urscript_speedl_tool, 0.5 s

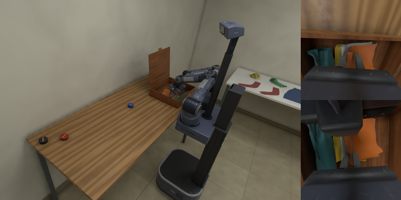R 360 943 1615, -35 93 -7, -79 -26 55, 13. L 306 944 1538, -21 97 16, -79 -26 55, 24. Base. Camera 1006, 6 55 83, 99 -11 0

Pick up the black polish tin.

speedl(in_tool([0.004, -0.006, -0.018, 0.00, 0.00, 0.00]), a=5) # right
rq_move(190) # right
speedl(in_tool([0.001, -0.006, -0.019, 0.00, 0.00, 0.00]), a=5) # left
rq_move(187) # left
set_base([0.000, 0.000, 0.000])
